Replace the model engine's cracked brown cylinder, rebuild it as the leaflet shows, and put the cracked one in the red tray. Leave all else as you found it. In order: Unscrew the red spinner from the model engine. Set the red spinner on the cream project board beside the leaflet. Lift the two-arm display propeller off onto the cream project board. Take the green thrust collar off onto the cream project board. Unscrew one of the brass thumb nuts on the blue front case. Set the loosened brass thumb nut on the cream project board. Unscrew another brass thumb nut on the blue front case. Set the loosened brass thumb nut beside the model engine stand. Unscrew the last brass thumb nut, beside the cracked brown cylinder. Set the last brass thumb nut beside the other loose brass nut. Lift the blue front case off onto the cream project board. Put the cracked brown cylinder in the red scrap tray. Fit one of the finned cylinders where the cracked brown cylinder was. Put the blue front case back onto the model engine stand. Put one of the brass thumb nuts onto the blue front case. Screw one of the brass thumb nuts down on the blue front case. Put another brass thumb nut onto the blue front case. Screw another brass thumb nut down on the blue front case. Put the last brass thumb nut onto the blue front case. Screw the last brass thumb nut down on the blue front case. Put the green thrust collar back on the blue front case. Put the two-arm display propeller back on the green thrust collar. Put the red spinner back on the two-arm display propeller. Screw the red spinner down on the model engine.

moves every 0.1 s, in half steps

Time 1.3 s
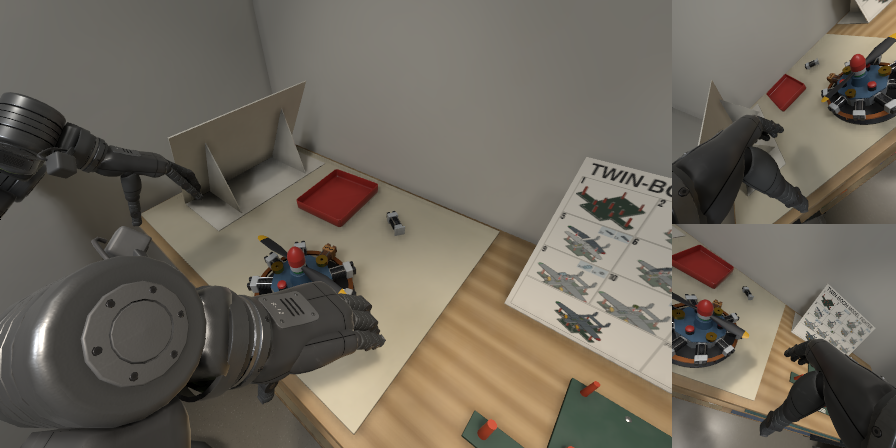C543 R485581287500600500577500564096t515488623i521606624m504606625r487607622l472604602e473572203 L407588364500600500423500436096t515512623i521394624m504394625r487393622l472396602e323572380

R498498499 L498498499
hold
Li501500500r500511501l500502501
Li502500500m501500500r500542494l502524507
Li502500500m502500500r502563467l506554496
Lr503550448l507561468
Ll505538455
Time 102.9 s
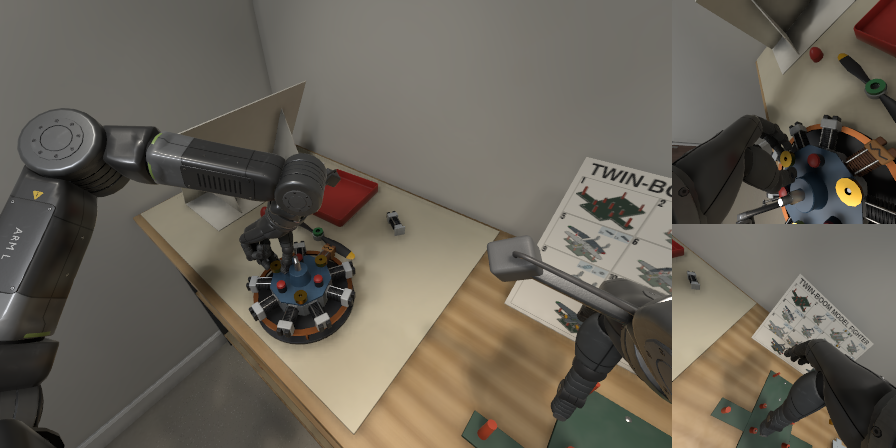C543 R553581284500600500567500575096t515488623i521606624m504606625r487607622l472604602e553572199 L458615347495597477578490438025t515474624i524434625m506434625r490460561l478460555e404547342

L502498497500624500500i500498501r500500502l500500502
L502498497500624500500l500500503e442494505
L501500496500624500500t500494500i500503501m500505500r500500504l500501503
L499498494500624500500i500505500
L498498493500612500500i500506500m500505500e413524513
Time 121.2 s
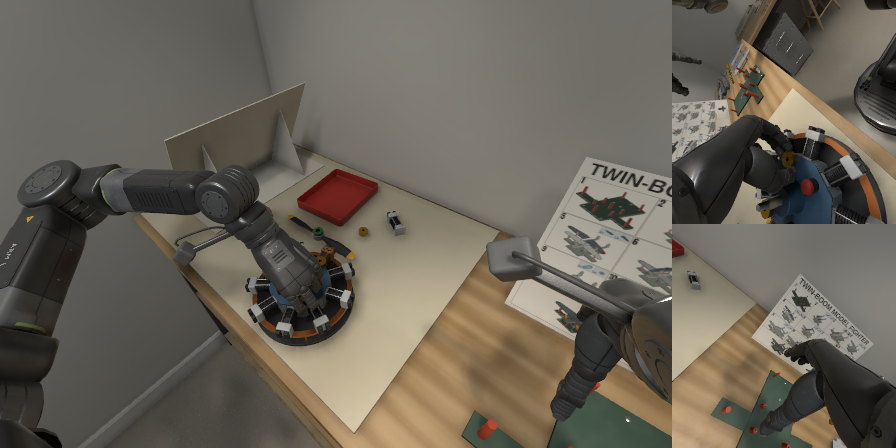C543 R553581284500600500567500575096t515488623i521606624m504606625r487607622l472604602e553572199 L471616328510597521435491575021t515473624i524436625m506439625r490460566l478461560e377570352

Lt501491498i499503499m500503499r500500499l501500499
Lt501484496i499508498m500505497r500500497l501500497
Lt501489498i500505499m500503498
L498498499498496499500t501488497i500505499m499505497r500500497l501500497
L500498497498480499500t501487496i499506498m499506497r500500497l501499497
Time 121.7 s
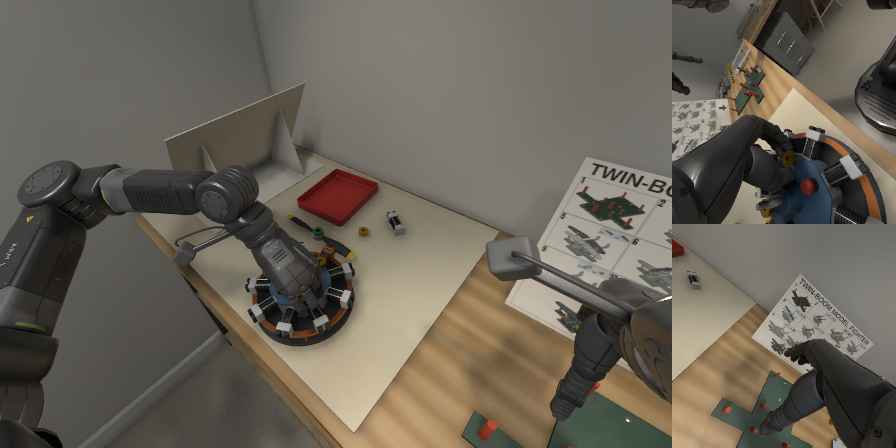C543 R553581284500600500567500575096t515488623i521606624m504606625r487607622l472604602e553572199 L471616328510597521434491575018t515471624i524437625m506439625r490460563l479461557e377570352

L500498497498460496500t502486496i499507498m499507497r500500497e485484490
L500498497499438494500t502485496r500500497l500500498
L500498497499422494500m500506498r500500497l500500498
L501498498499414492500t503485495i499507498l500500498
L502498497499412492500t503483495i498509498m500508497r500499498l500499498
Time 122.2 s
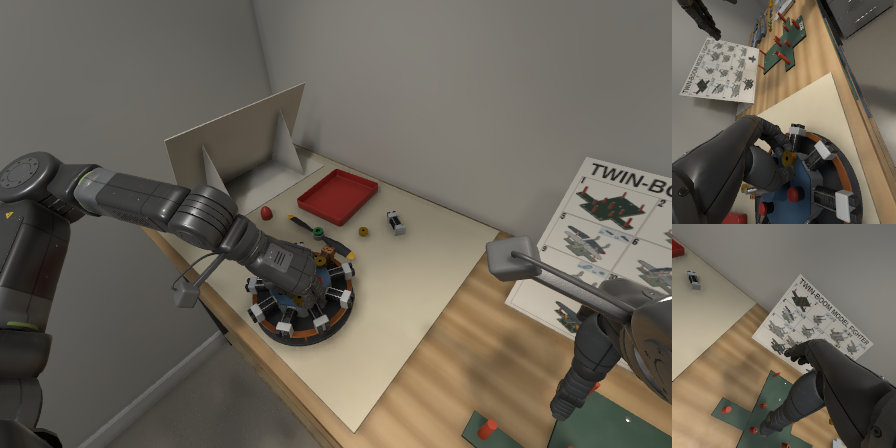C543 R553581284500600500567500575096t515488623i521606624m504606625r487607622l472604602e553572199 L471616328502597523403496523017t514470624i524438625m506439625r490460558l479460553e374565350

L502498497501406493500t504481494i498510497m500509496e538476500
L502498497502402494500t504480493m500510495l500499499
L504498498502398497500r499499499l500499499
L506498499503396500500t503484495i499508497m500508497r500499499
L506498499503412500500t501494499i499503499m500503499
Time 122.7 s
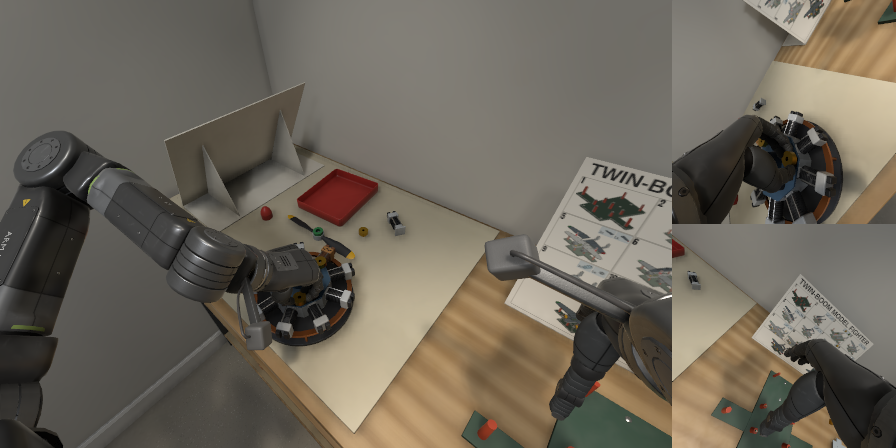C543 R552581284500600500566500575096t515488623i521606624m504606625r487607622l472604602e553572199 L472616328486597518419499441016t513470624i524439625m507439625r490459557l478459551e390557348

L503498500503436500500t501500500i500499500m500499500r500501501l500501501e575470480
L501498498502480501500t501500500i500498500m500499500r500501501
L497498498502524501500t502501500i500497501m500498500
L495498496500566500500t502501500i500497501m500498500
L492498497500592500500t502502500i500496500m499497500
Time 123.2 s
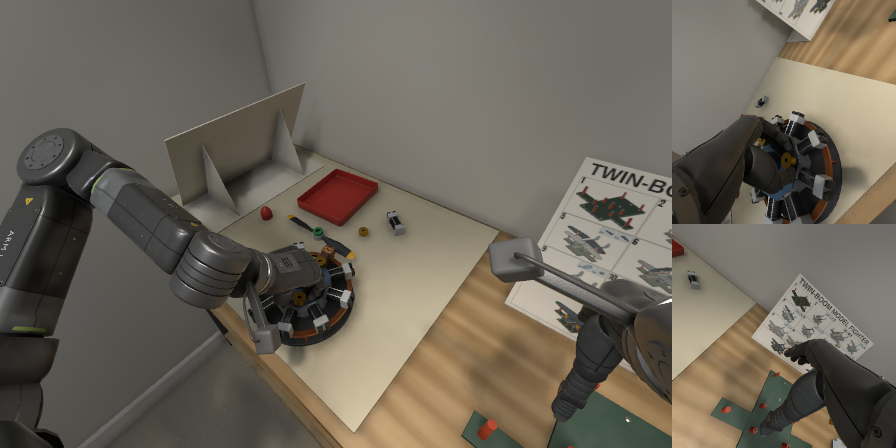C543 R553581284500600500567500575096t515488623i521606624m504606625r487607622l472604602e553572199 L472616328488597521413500450023t514474624i524435626m507436625r490460558l478460552e392556348

L491500498499602502500e400548513
L493498499498602503500t500500499
L494498501498596506500t501500500i500499500m500497500r500500502l500500502
L497498500497592508500t501498500i500501500m501502500r500500508l501501507
L499498502498590509500t501496501i500504500m501505500
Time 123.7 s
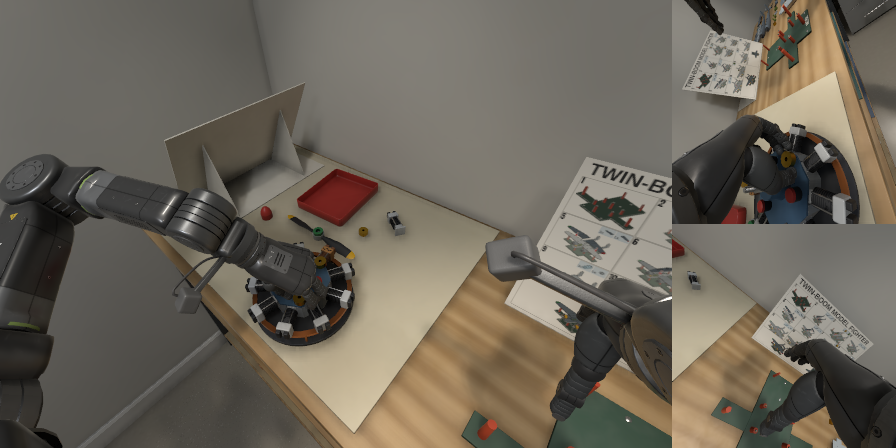C543 R552581284500600500567500575096t515488623i521606624m504606625r487607622l472604602e553572199 L471616328501597523403495525026t515474624i524433625m506433625r490460561l478460555e374566350

L497498500499590507500
L497498500502578504500t500496500i500504500m500505500e515516507
L497498498502558504500t500501500i500504500m500501500
L498498499502518501500i500504500
L498500499500476497500t500490498i499503499m500504498
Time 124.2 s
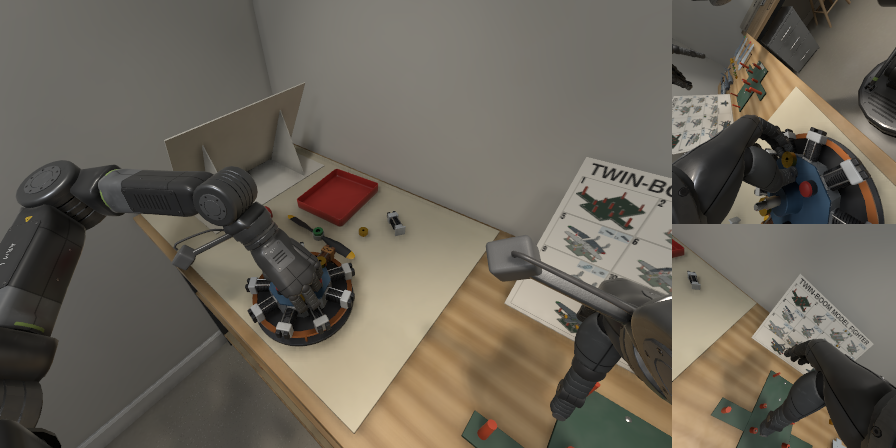C543 R553581284500600500567500575096t515488623i521606624m504606625r487607622l472604602e553572199 L472616328509597520431492571021t515474625i524438626m507438626r490460565l479461559e377570352

L498498499499440494500t501480494i499505498m499508496r500500497l500500498
L500498500499420494500t502480494i499506498m499509496
L501498498499412492500t502483495i499506498r500500497l501500497
L502496497502410491500r500500497e515460491
L502498497502408491500l501499498
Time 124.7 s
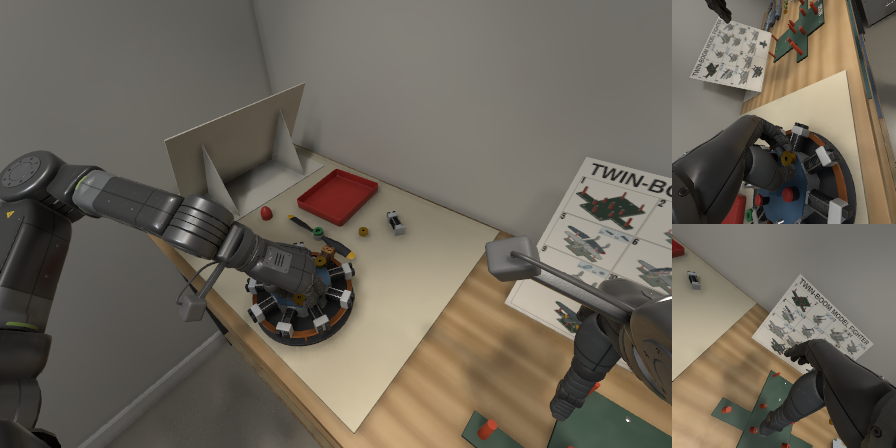C543 R552581284500600500567500575096t515488623i521606624m504606625r487607622l472604602e553572199 L471616328499597524400497507017t515470624i524438625m506438625r491460561l479461556e375564350

L504498498502408494500t502483495i499507498m500510496r500500497l500500498
L504496501501402496500l500500498
L504496501501396498500t502484495i499506498m500509496l500500498e606448482
L504496501501408498500t501493498i499502499m499504498l500499500
L503496500503430500500t500501500i500499500m499500500r500500501l500500501
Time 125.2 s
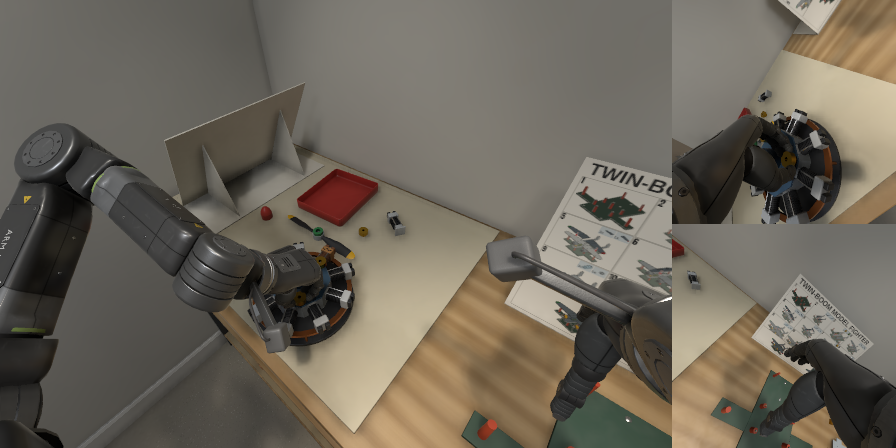C543 R553581284500600500566500575096t515488623i521606624m504606625r487607622l472604602e553572199 L472616328485597518423500437017t514471624i524439625m507438626r491460559l479460554e394553347

L500496500500476500500i500498500m500499500
L497498498500520500500t501501500i500497500m500498500
L494500498499562502500t501501500i500497500m500498500e434522516
L491500498499590502500t501503500i500496500m500496500
L493498499499600502500
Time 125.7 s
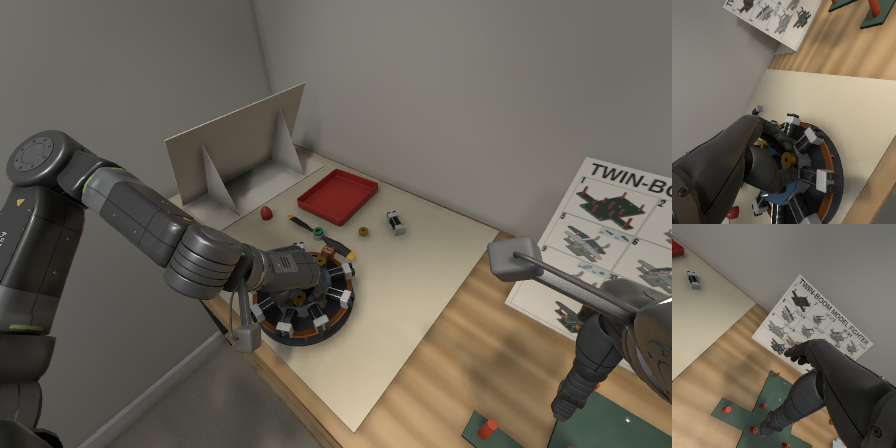C543 R553581284500600500567500575096t515488623i521606624m504606625r487607622l472604602e553572199 L472616328490597522406499465026t515475625i524434625m506434626r491460560l479460555e388556348

L493498499498600503500m500497500r500500501l501500501e413548510
L496498499496596505500t500500499r500500502l500500502
L497498500496592505500t500497500m500502500r499500506l500501505
L497498500498590506500t500494500i500503500m500506499
L497498500499590507500t500496500
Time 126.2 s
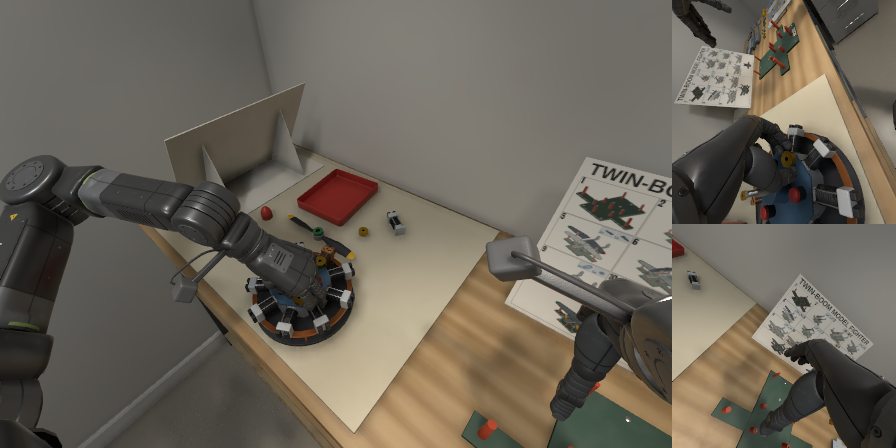C543 R553581284500600500567500575096t515488623i521606624m504606625r487607622l472604602e553572199 L471616328504597522410494544022t515472624i524434625m506436625r490460566l479461560e374567350

L497498500501580506500t500495500i500503501m500505500e518520509
L498498499502566504500t500501500i500503500m500500501
L497498498502542501500i500505500m500499500
L497498498t499493498i499503499m500503498r500500499l500499499
Lt500484496i499505498m500507497r500500497l501500498
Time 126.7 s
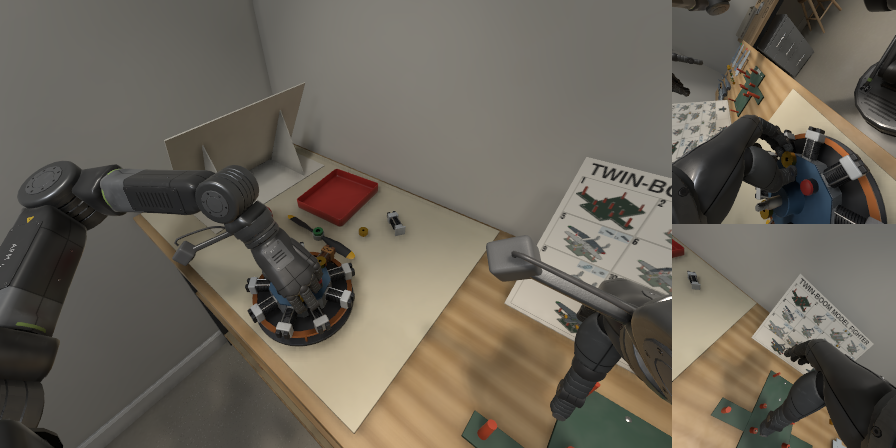C543 R553581284500600500566500575096t515488623i521606624m504606625r487607622l472604602e553572199 L471616328511597520435492575020t516472624i524438625m506437625r490460566l479461560e377571352

L498498499502500501500t501485496i499504498l501500497
Lt501485495i499506498m500507497r500500497l501499497
Lt501485495m499508497r500500497l501500497
Lr500500497l501500498
Lr500500497l500500498
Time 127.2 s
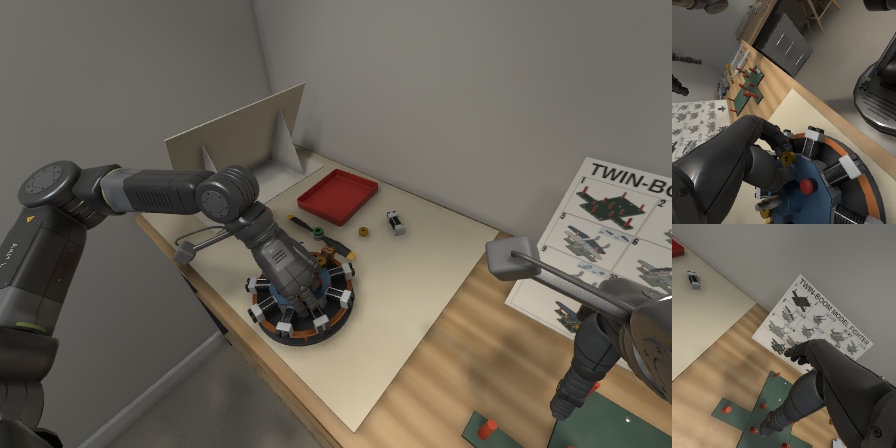C543 R553581284500600500566500575096t515488623i521606624m504606625r487607622l472604602e553572199 L471616328510597520435491575017t516470624i523438625m506438625r490460561l479461555e377570352

Lr500499497l500500498
L501496498
Lt500485496r500499498l500499498
Lr500499498
Lt500482495i499507498m500509497
Lt501480493i499508497m500510496r500499499l500499499
L500498497500494500500m500509496r500499499
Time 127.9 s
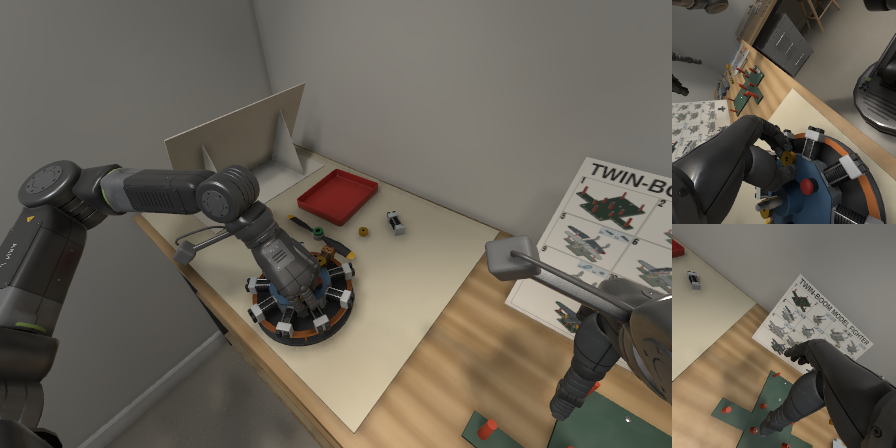C543 R552581284500600500567500575096t515488623i521606624m504606625r487607622l472604602e553572199 L471616328510597520435491575017t516470624i524438625m506439625r490459557l478459552e377570352

L501498498500476497500t500482494i499507498l500499499
L502496497498454496500t500484495i499506499m500508497r499499499
L502496497499430494500i499505498m500507497e479474491
L502498497499416492500t500485495i499505498
L502498497500412490500
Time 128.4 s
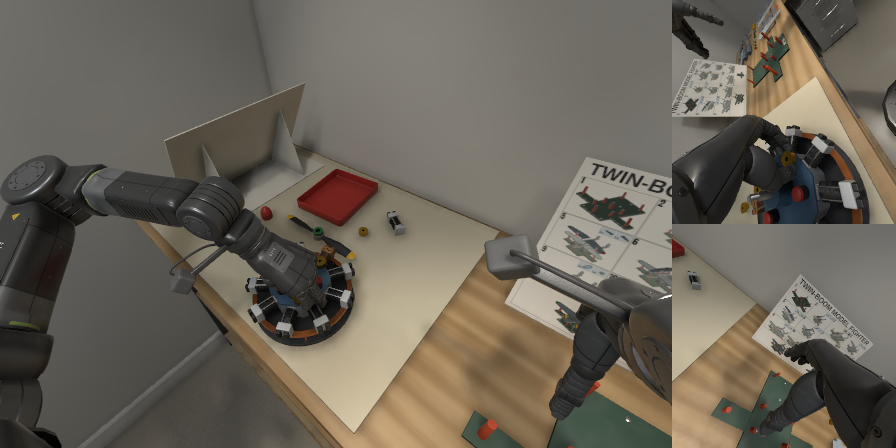C543 R552581284500600500566500575096t515488623i521606624m504606625r487607622l472604602e553572199 L471616328504597523408494540017t515470624i524439624m506438625r489457556l478458551e374566350

L502498497501410493500t501486496i499504499
L504496498502406494500e548474500
L504496498502400494500
L506498499502396497500
L504496501503400500500t502491498i500502499m500505498
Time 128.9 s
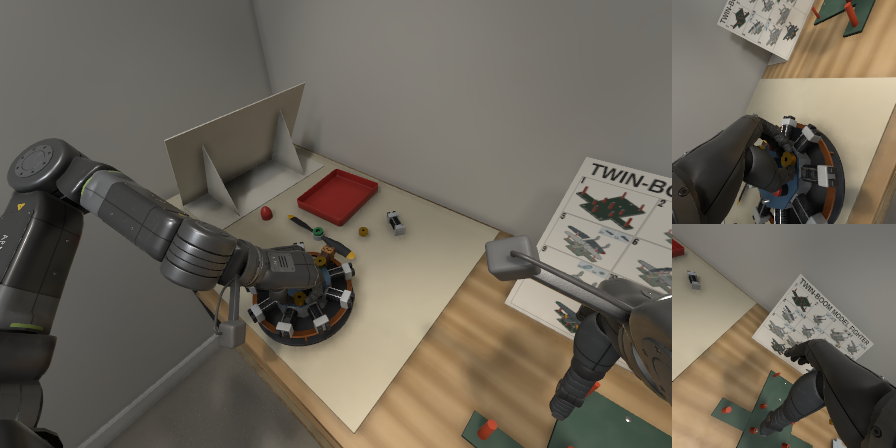C543 R553581284500600500567500575096t515488623i521606624m504606625r487607622l472604602e553572199 L472616328492597522405499468017t514470624i523439625m506438625r489457556l478458551e387559349

L504496501503416500500t501498500i500501500m500501500e592462481
L503496500503446500500t500501500i500499500m500499500
L498496499502492501500t501501500i500498500m500499500
L494498498499538502500t501501499i500497500m500498499
L491500498500576500500t501501499i500496500m500497499e420534518
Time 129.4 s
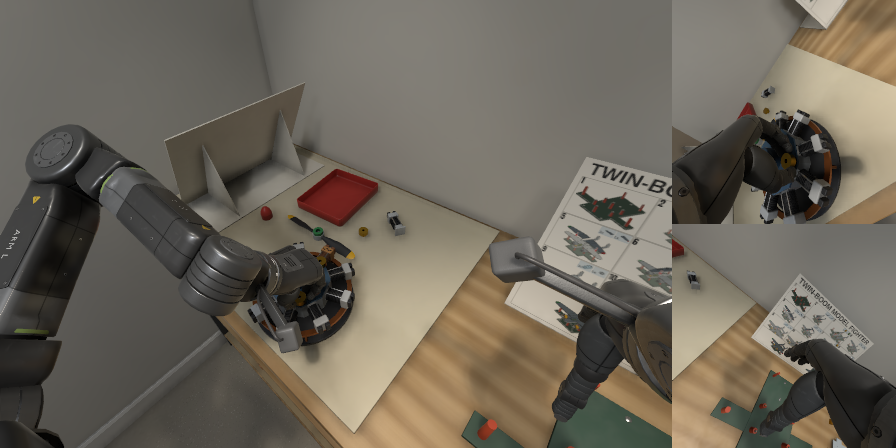C543 R553581284500600500567500575096t515488623i521606624m504606625r487607622l472604602e553572199 L472615328484597518424499435021t514473624i524437624m506436625r489457556l478458551e396555348

L491500498500596500500t500502500m500497500e400542518
L493498499499602502500e406544510
L494498501496600505500
L494500501498596506500i500498501m500498500r500500503l501502502
L497498500498592506500t501496500i500501501m500504500r501502510l501503509
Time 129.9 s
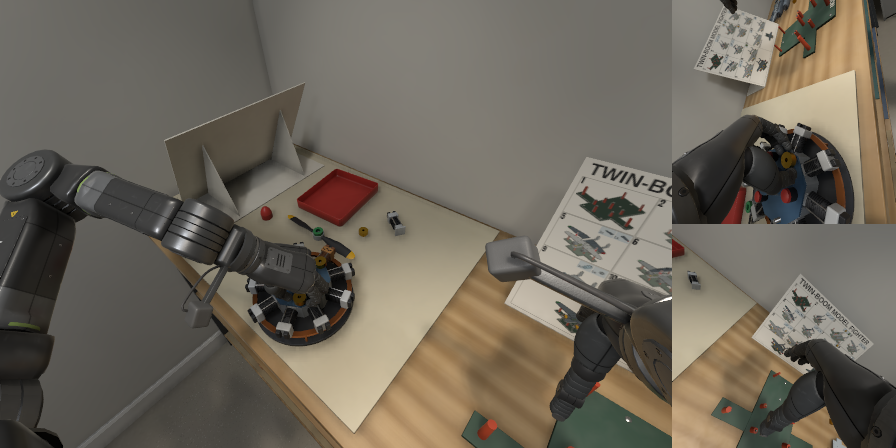C543 R553581284500600500567500575096t515488623i521606624m504606625r487607622l472604602e554572199 L472616328500597524401496514027t514475624i524434625m507433625r489458556l478459551e375565350

L497498500499590507500t501495500i500503501m500505500
L497498500499588507500t501495500i500505500
L497498498501574506500t500501500i500506500m500505500e519518508
L498498499502550504500i500501500m500505500
L498498499503506500500t500498500i500502500m500501500
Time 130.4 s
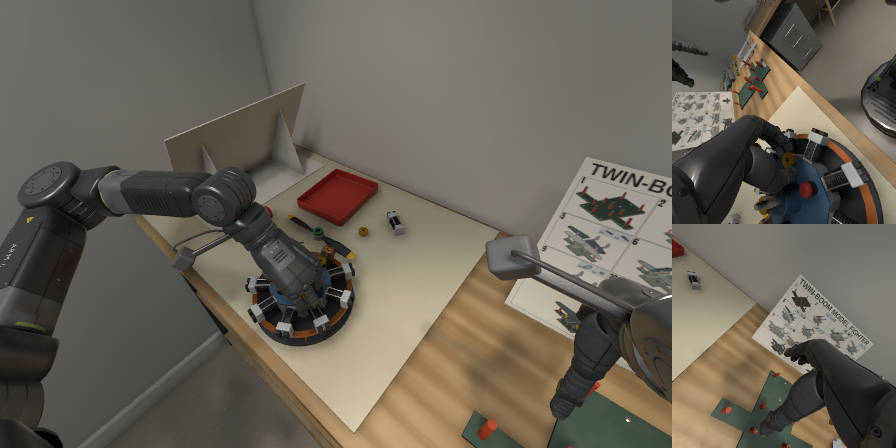C543 R553581284500600500566500575096t515488623i521606624m504606625r487607622l472604602e553572199 L472615328509597520428492569020t515473625i524438626m506439626r490459566l479461560e377571352

L498498499500464497500t500491498i499504498m500502498r500500499l500499499
L498498499499432494500t501487497i499506498m500503498r500500497l501500497
L500498497499416492500t502489497m499504498l501500497e486466489
L500496497499412492500t503489497i499507498m499506498r500500497l501500497
L502496497499410492500t503488498i499508498r499500497l501500497
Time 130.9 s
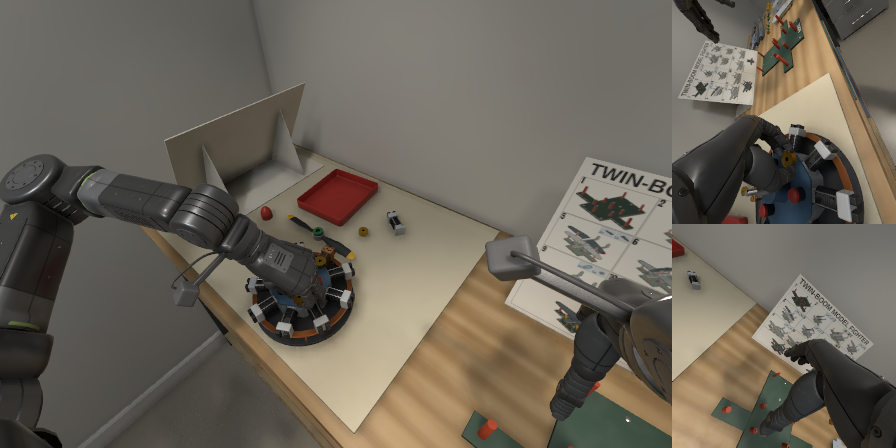C543 R552581284500600500567500575096t515488623i521606624m504606625r487607622l472604602e553572199 L472616328502597523403496525017t514471624i524438626m506439625r491459563l479461557e374566350

L502498497502410494500t503487497m500507497
L502498497504404495500t504486496i498508497r500500497l500500498
L504498498502400497500l500500498e591450488
L504498498501400498500t503490497i499506498m500504498
L504496498503414500500t501497500i500502500m500501500r500500501l500500501
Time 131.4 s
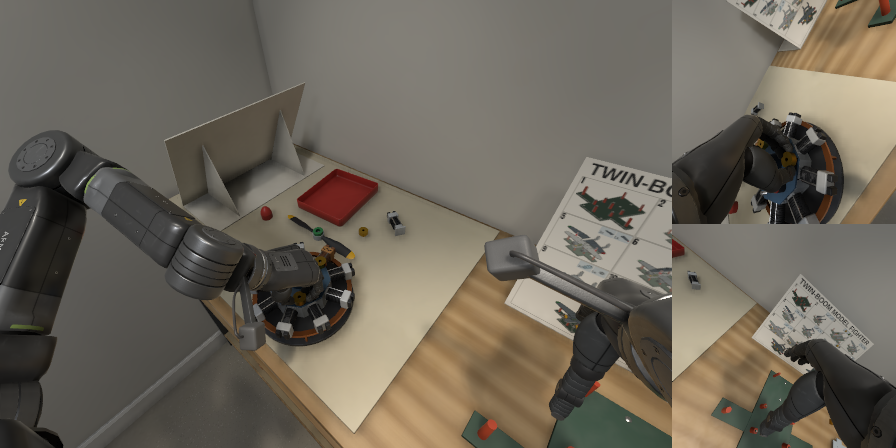C543 R552581284500600500566500575096t515488623i521606624m504606625r487607622l472604602e554572199 L472616328487597519416499445017t513471624i524439625m506440625r490460559l479461553e391555348

L502496497503442500500t500501500i501499500m500499500
L500496497502490501500t501501500i500498500m500499500
L497498498499534502500t502501500i500497500m500498500e467508507
L494498495499572502500t501502500i500497500m500498499
L492498497500594500500t501504500i500494500m500494499r499500501l501500501
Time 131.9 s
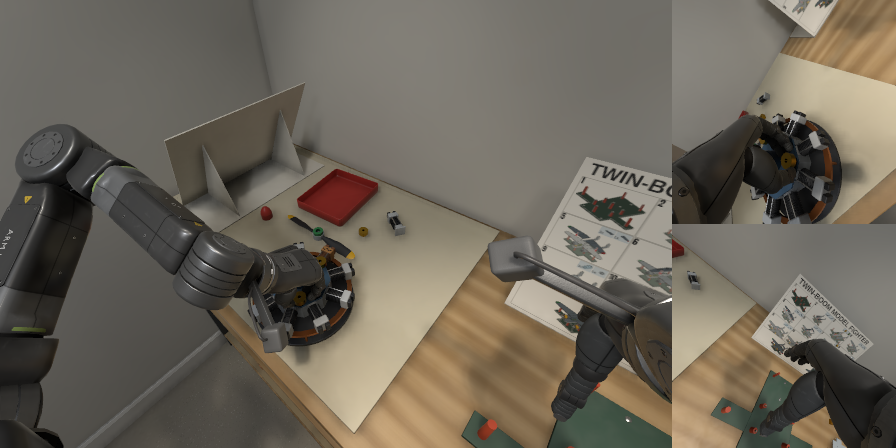C543 R553581284500600500566500575096t515488623i521606624m504606625r487607622l472604602e553572199 L472615328485597519420499439022t513474624i524436625m506437626r490460560l479461555e392555348

L491500498499600502500t501503500m500494500r500500502l500500502
L494500501498598503500t502500500i499497500l500500503e421542506
L497498500496592505500m500499500r500500502l500500503
L497496500498590506500t501496500i500503500m500503500r500500504l500500503
L496498499499590507500t500494500i500505500m500505500
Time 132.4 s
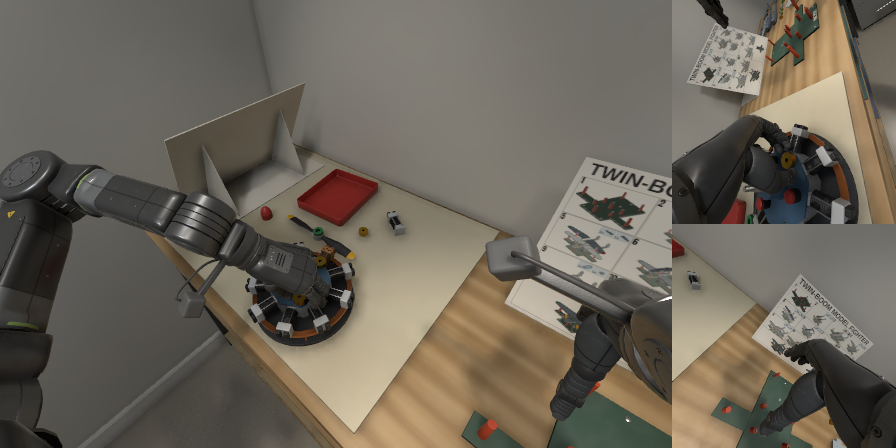C543 R553581284500600500567500575096t515488623i521606624m504606625r487607622l472604602e553572199 L472616328501597523402496519029t515475624i524431625m506431625r490460563l479461558e374565350

L497498500501588506500t500495500i500505500
L497498500501576506500t500501500i500505500m500505500
L498498499502556504500t499501500i500505500m500505500
L500498497502516501500i500505500m500505500e509500502
L498498499501472498500i500501500m500505500
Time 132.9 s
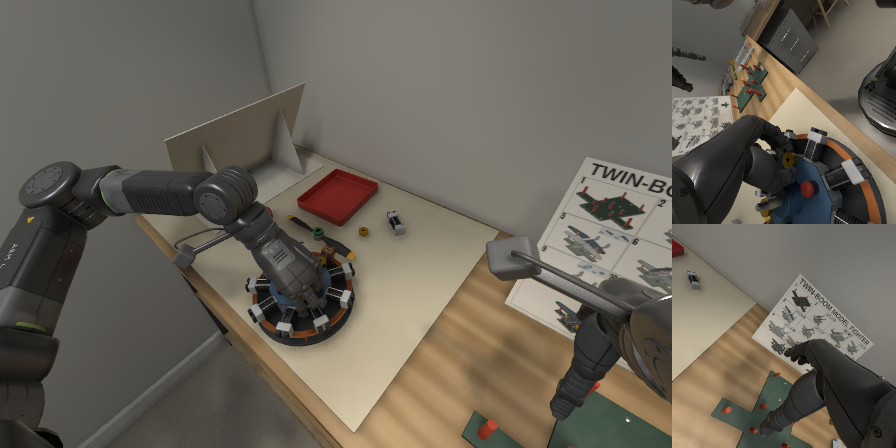C543 R553581284500600500567500575096t515488623i521606624m504606625r487607622l472604602e553572199 L472615328510597520430492571020t515474625i524439626m506440625r490460566l478461560e377570352

L498498499498436496500m500505500
L498498499498418493500t501495499i499503499m500501499
L498500499501412493500t502490498i499506499m500504498r500500499l501500499e499462489
L501500498502410491500t502485497i499508498m500506497r500500497l501500497
L501498498503408492500t502484496i499509497m500509496
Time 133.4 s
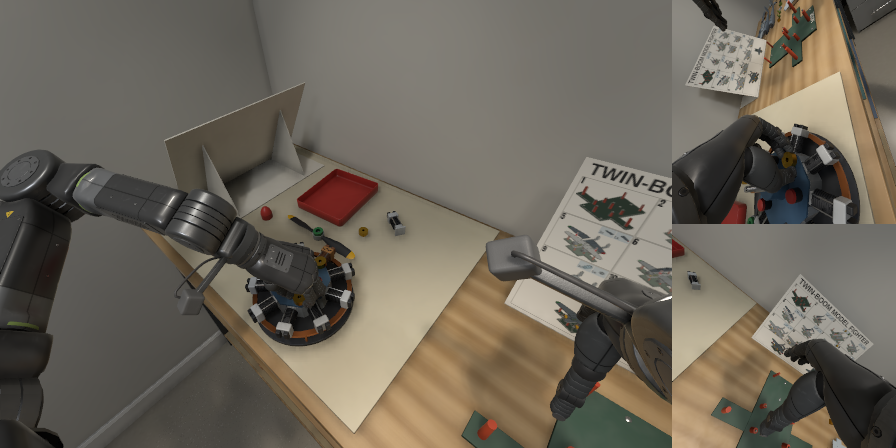C543 R553581284500600500566500575096t515488623i521606624m504606625r487607622l472604602e553572199 L472615328500597523401497513018t514473625i524440626m506440626r490460565l479461558e375563349

L501500498502406494500r500500497l501500497
L503498500502400497500t504485496r500500497l501500497e588450488
L503498500501398498500t503488497i498506498m499508497l500500498
L503498500503410500500t501495499i499502500m499503499r500500501l500500501
L501498498503432500500t500501500i500499500m500499500e579468478
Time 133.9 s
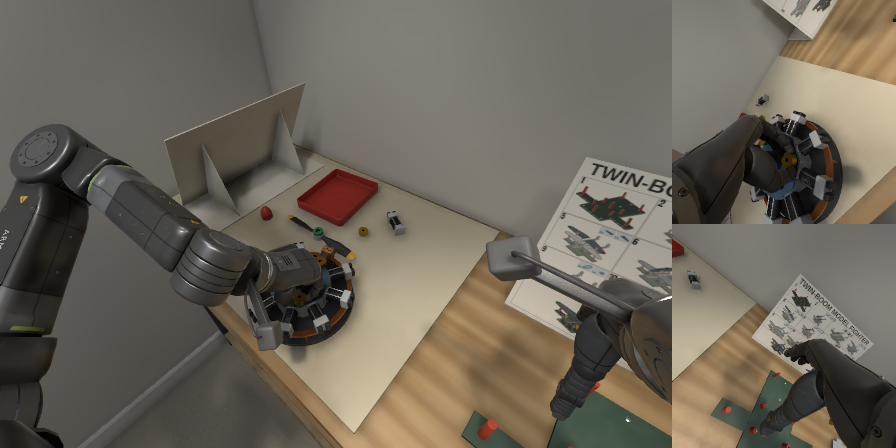C543 R553581284500600500566500575096t515488623i521606624m504606625r487607622l472604602e553572199 L472615328485597518423500436018t513473625i524441626m507440626r491460561l479461555e394553347

L500498497502460501500i501499500
Lt501502500i500498500m500498500
Lt500502500i500497500
Lt500505500i500494500m500495499r500500501l500500501
Lt501502500i500493500m500493499r500500502l500500502
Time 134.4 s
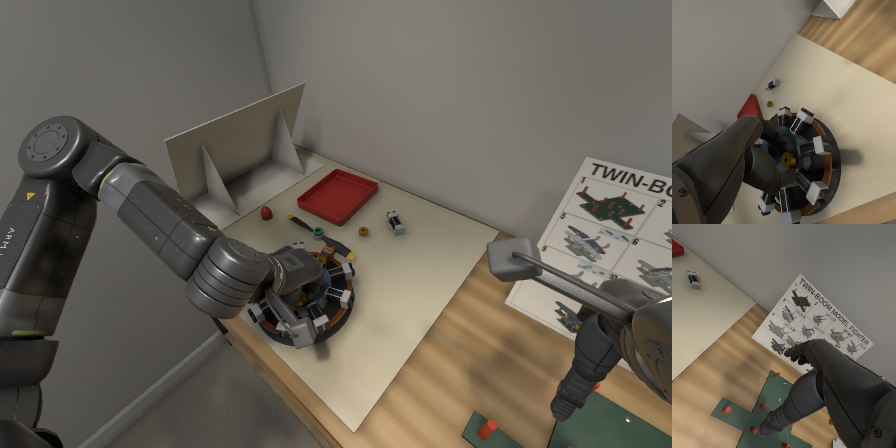C543 R553581284500600500566500575096t515488623i521606624m504606625r487607622l472604602e553572199 L472615328482597515435500424025t513476625i524437626m507435626r491460563l479461557e400550345

Lt501499500m500495499
Lt501498500m500498500r500500502l500500502
L497500500t501498500m500501500
L496500502
hold
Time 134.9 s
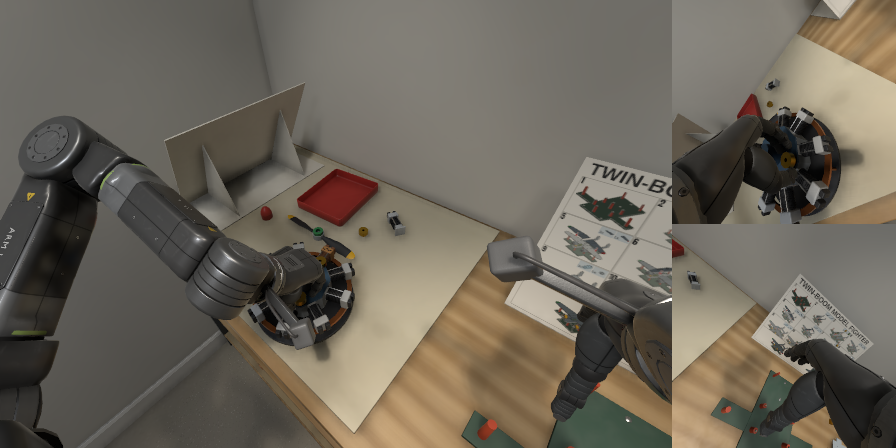C543 R553581284500600500567500575096t515488623i521606624m504606625r487607622l472604602e553572199 L472616328481597515435500424028t514475625i524432626m507431625r491460565l479461559e400550345

L497498500
hold
hold
L497498498500520500500
L495498496500544500500
L494498498500574500500
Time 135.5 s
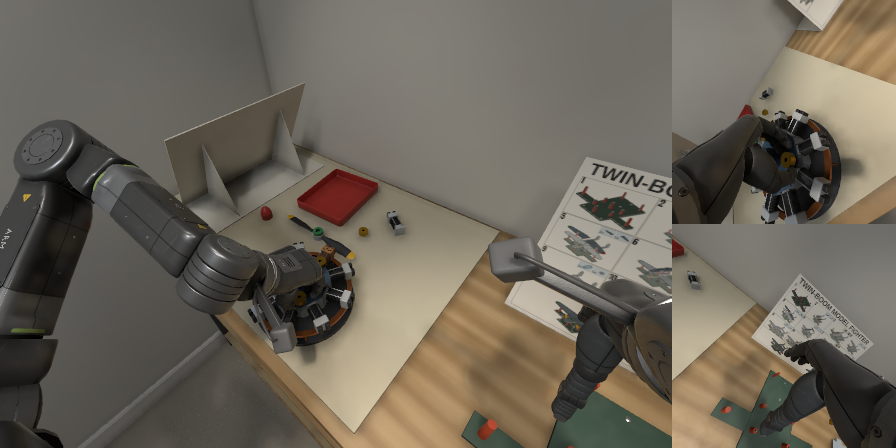C543 R553581284500600500566500575096t515488623i521606624m504606625r487607622l472604602e553572199 L472615328484597519422499438028t515475625i524431626m507432625r491460566l479461559e396552346

L493500499500592500500e401544522
L492500501497600500500
L493498499496598502500
L496498499496594505500
L497496500498590506500t500497500i499504500m500502500
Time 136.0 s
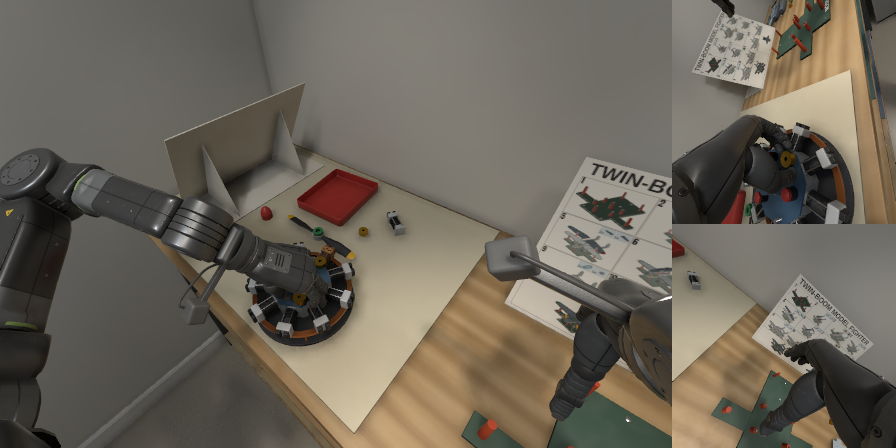C543 R552581284500600500567500575096t515488623i521606624m504606625r487607622l472604602e553572199 L471616328500597523402496517028t515475625i524432626m507432625r491460566l479461559e375563350

L497498500499590507500t500494500i499506500m500505500e486524504
L497498500501590506500i500506500m500505500
L497498500502580504500t500495500i500506500m500505500
L498498499502560504500t500501500i500502500m500505500
L498498499502518501500t500494498i499504499m500502499
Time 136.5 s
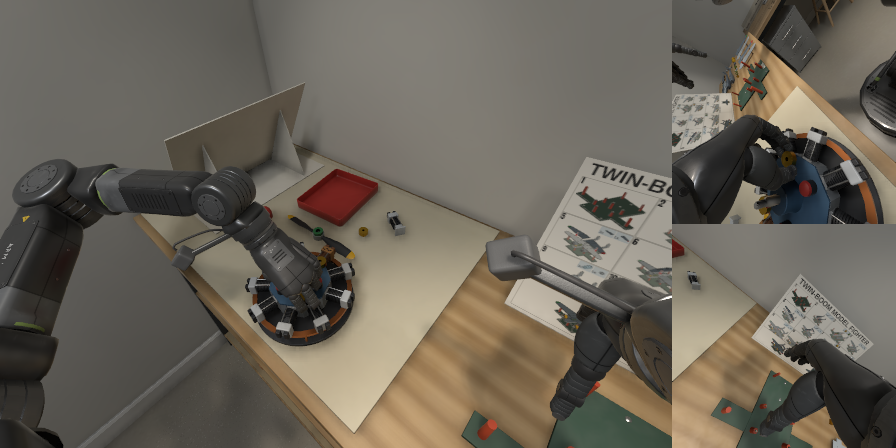C543 R553581284500600500567500575096t515488623i521606624m504606625r487607622l472604602e553572199 L472616328510597520432492572020t516472625i524437626m507438626r491460566l479461559e376569351

L498498499501476498500t500488497i499506498m499503498r499499498l500500498
L498498499499442494500t500482495i499508497m499505497r499500497l501500497e479480491
L500498497498424493500t501484495
L501496498499414492500r500500497l501499497
L502496497501412493500r500500497
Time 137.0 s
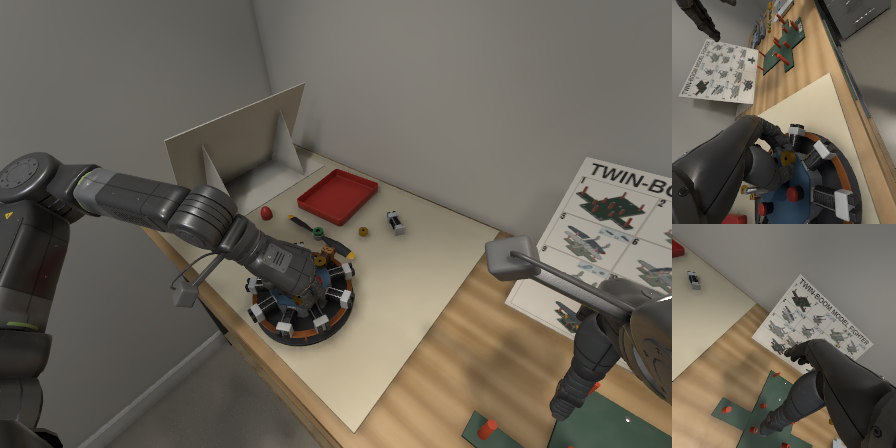C543 R552581284500600500567500575096t515488623i521606624m504606625r487607622l472604602e553572199 L471616328502597523403496524016t514469624i524438626m506438625r490460562l479460556e373565350

L504498498502408494500t503486496l500500498e538474500
L504498498502402494500r500499497l500500498
L504496498504398495500
L504496501502396497500t503488497i498507498r500500498l500500498
L504496501501408498500t501495499i499503499m500502499r500501500l501500500e596458482
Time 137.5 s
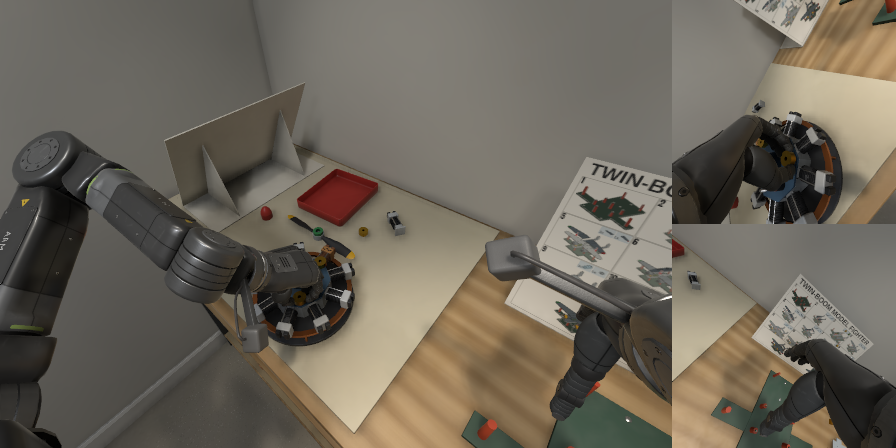C543 R553581284500600500567500575096t515488623i521606624m504606625r487607622l472604602e553572199 L471616328488597520413499450016t514469624i524438626m506438625r490459558l479460553e390557348

L503496502502430501500t500501500i500499500m500499500r500501502l500500501
L500496500502474501500
L497498498500520500500t501501500i500497500m500498500
L494500498500562500500t501501500i500497500m500497500
L491500498499590502500t501503500i500495500m500495500e407542518
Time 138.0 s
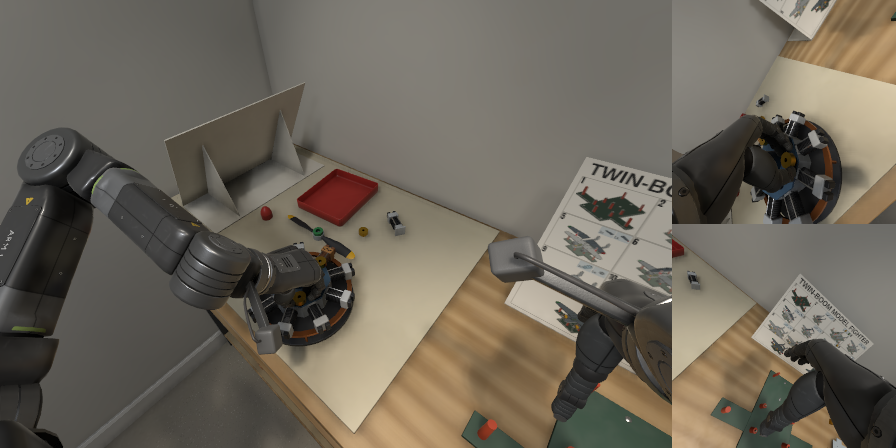C543 R553581284500600500567500575096t515488623i521606624m504606625r487607622l472604602e553572199 L472616328487597521414500449023t514473625i524435625m506435625r490460560l478460554e393555348

L491498498499600502500m500497500e400546513
L493498499498600503500e413544507
L496498499496594505500t501500500i500499500r500500502l501501502
L497498500498590506500t501497500i499502500m501501500r500500506l501501506
L497496500498590506500t501493500i499506500m501505500
